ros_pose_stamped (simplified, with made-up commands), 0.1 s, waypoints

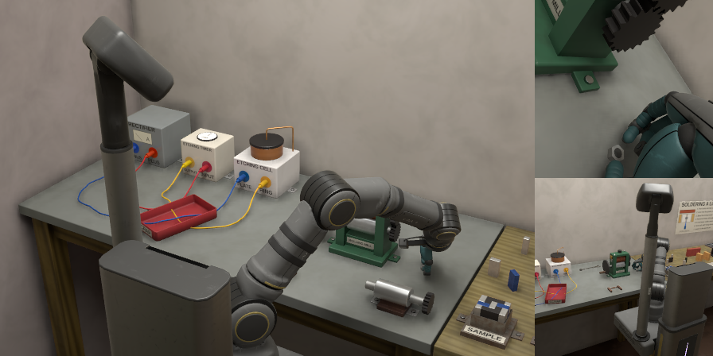R 529 -191 2, 0 0 -100, 91 42 0, 12, tips 14 21 90, 15 56 91, 5 37 62. Base. Camera -874 -621 961, 76 46 -45, 51 -86 -1
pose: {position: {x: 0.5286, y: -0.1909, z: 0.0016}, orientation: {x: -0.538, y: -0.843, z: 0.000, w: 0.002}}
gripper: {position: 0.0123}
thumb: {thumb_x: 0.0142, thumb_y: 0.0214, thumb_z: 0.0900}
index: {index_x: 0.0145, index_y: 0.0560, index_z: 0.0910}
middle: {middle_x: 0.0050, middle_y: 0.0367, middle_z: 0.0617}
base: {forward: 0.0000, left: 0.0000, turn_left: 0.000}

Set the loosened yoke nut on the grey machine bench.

pose: {position: {x: 0.5297, y: -0.1890, z: 0.0443}, orientation: {x: -0.589, y: -0.808, z: 0.000, w: 0.002}}
gripper: {position: 0.0000}
thumb: {thumb_x: 0.0162, thumb_y: 0.0404, thumb_z: 0.0820}
index: {index_x: 0.0175, index_y: 0.0390, index_z: 0.0820}
middle: {middle_x: 0.0050, middle_y: 0.0369, middle_z: 0.0590}
base: {forward: 0.0002, left: -0.0008, turn_left: -0.001}
